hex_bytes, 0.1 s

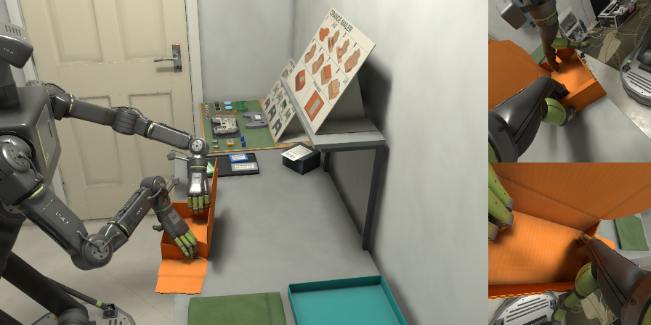R -245 1068 1254, -24 97 11, 85 26 -46, 96, tips 15 -36 106, 21 127 108, 4 129 110, -13 129 106, -30 124 85. L -191 1049 1415, 0 100 -5, 4 5 100, 5, tips 15 -41 121, 20 -61 124, 4 -62 123, -12 -66 121, -27 -63 109. Base. Camera 1850, -1 52 86, 100 1 0

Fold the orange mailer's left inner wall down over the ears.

7FC8047EE8018097F5004800800800800800800800800800800800800800800800800800800800800800FFF8037E47F080180F7FC8008157FD800800800800800800800800800
